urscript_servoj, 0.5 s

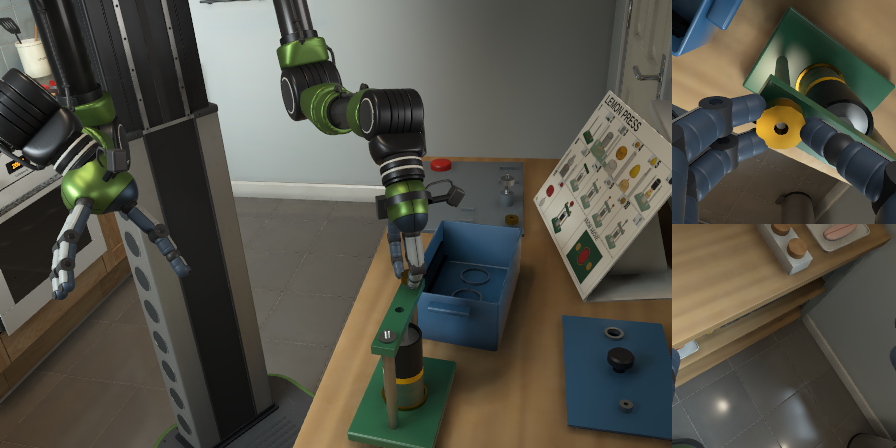R joints 34 -11 135 41 -105 53, 456 -356 333, 67 -24 -71, 1 -95 32, 126, tips 0 -75 146, 12 74 147, -12 74 147. L joints -22 16 88 10 -65 165, 587 1 200, 1 0 -100, 81 -58 1, 18, tips 0 18 143, 12 -19 146, -12 -16 145. Torso joints 827. Base. Camera 1102 -579 707, -67 58 -47, 69 72 -9
servoj([0.5852, -0.1951, 2.3600, 0.7204, -1.8375, 0.9199]) # right
rq_move(0) # right
set_thumb([0.000, -0.075, 0.146]) # right
set_index([0.012, 0.074, 0.147]) # right
set_middle([-0.012, 0.074, 0.147]) # right
servoj([-0.3802, 0.2751, 1.5377, 0.1674, -1.1260, 2.8799]) # left
rq_move(218) # left
set_thumb([0.000, 0.018, 0.143]) # left
set_index([0.012, -0.019, 0.146]) # left
set_middle([-0.012, -0.016, 0.145]) # left
set_torso([0.827])
set_base([0.000, 0.000, 0.0000])

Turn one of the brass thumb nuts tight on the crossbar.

servoj([-0.3348, 0.3006, 1.5041, 0.4143, -1.2264, 2.4778]) # left
rq_move(249) # left
set_thumb([0.000, -0.005, 0.132]) # left
set_index([0.012, 0.004, 0.137]) # left
set_middle([-0.012, 0.004, 0.137]) # left
set_base([0.000, 0.000, 0.0001])
